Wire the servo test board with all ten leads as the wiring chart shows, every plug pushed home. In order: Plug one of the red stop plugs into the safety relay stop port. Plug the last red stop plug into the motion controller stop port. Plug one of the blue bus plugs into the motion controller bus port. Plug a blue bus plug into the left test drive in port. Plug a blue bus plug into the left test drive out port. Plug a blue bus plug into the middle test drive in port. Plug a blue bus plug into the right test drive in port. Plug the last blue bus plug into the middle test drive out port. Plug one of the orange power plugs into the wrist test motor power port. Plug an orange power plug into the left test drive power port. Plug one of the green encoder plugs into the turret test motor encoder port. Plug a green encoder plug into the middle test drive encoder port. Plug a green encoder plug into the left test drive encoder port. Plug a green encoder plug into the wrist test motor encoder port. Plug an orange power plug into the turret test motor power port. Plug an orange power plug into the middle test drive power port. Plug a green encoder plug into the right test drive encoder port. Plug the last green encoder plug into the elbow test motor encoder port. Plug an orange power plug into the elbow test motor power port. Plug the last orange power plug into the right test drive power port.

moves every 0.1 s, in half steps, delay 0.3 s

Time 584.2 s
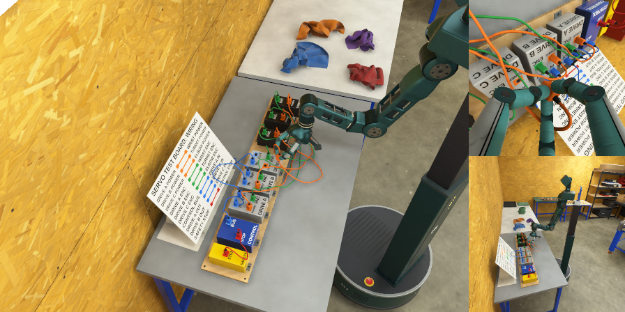C551 R528848527440570462436429471008t500495648i514508651m486508651e616814535

R474532511
R484530499
R490524493500500500500
R493518489
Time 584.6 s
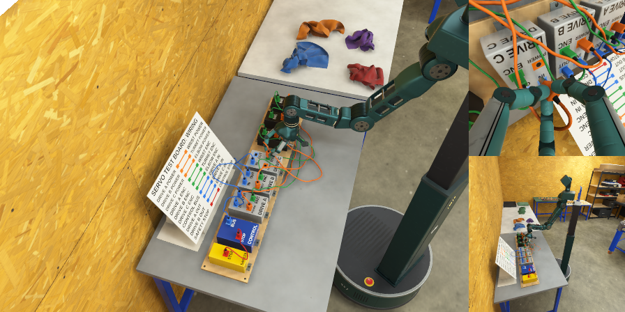C551 R518855537445579472430439463008t500495648i514508651m486508651e603807537

R494514486
R496508486
R497504491
R497502495
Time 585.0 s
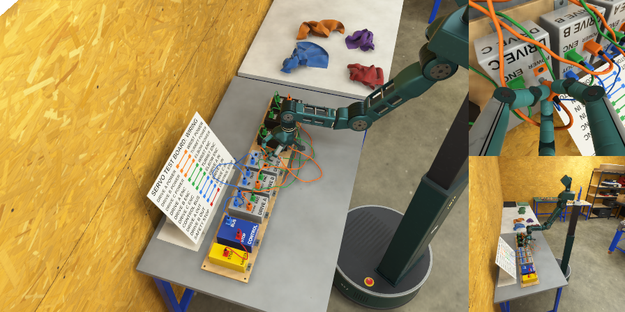C551 R516860535445579472430439463008t500495648i514508651m486508651e601805537

hold
hold
hold
R502502501
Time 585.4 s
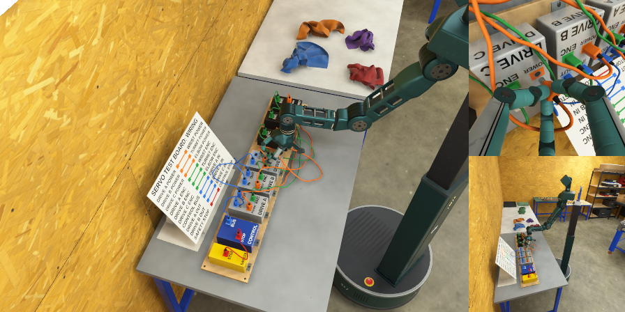C551 R515861533445579472430439463008t500495648i514508651m486508651e600805536

R502506501501498498500
R502510501499498496500
R501510498
R500512500
R500512500
